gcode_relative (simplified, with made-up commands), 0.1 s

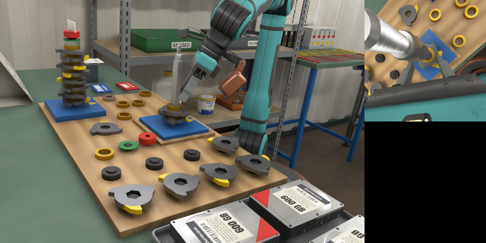R 503 299 982, 44 -12 -89, -35 -94 -4, 58. Camera 833 1107 1255, -35 -86 -38, -93 35 8

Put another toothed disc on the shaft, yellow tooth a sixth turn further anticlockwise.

G91 G1 X-10.2 Y20.2 Z-7.0 A-0.4 B0.7 C-6.5 S77.0
